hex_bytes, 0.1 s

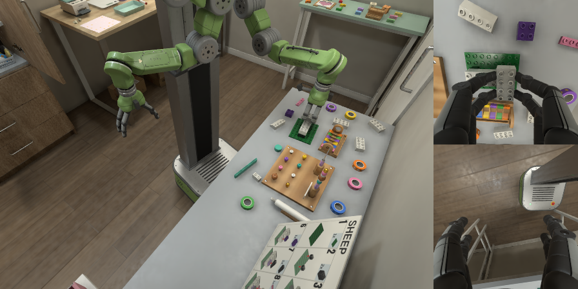R -312 684 694, 0 100 0, 74 0 67, 126, tips 18 -74 147, 18 74 147, -18 74 147, -18 -74 147. L 398 720 767, 0 100 1, 50 0 87, 25, tips 18 20 145, 18 -20 145, -18 -21 145, -18 20 145. Base. Camera 786, 0 76 65, 100 0 0

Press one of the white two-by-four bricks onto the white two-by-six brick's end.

8057FE8018008008000008008008008008008008008008008008008007FC803815800800800EBD800800800800800800800800800800800800800800800
